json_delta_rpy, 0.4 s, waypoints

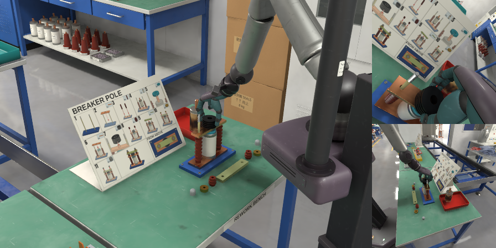R 557 102 975, 0 0 -100, 91 42 0, 48, tips 16 13 125, 24 76 126, 6 75 126, -11 43 56, -22 42 51. Camera -733 795 1756, 80 -37 -48, -42 -91 1

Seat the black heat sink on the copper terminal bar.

{"arm": {"position": {"x": 0.5, "y": 0.0, "z": -2.0}, "rotation": {"roll": 0.0, "pitch": -0.1, "yaw": 0.0}, "grip": 0.74, "thumb": {"thumb_x": 0.1, "thumb_y": -10.5, "thumb_z": -0.1}, "index": {"index_x": 0.1, "index_y": 13.0, "index_z": -0.1}, "middle": {"middle_x": 0.0, "middle_y": 14.1, "middle_z": -0.2}, "ring": {"ring_x": 0.0, "ring_y": -1.5, "ring_z": 3.5}, "little": {"little_x": 0.0, "little_y": -1.0, "little_z": 3.5}}}
